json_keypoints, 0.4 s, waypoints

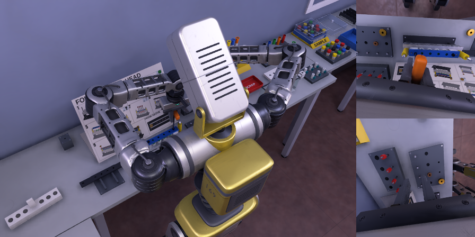R 408 -289 172, 0 0 -100, -100 -3 0, 26. L 346 -52 194, 0 0 -100, 15 99 0, 15. Base. Camera -383 428 1216, 54 -37 -76, -53 -84 3
{"right": {"points": [407.8, -288.8, 291.9, 430.7, -288.3, 171.8, 384.6, -289.7, 171.9]}, "left": {"points": [346.0, -52.1, 314.1, 348.6, -34.7, 194.2, 343.2, -69.4, 194.1]}, "base": [0.0, 0.0, 0.000]}

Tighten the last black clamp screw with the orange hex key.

{"right": {"points": [407.9, -288.8, 292.1, 430.8, -288.2, 172.1, 384.7, -289.7, 172.2]}, "left": {"points": [348.4, -48.3, 313.1, 357.1, -43.6, 193.1, 339.4, -53.0, 193.1]}, "base": [0.1, 0.0, 0.000]}
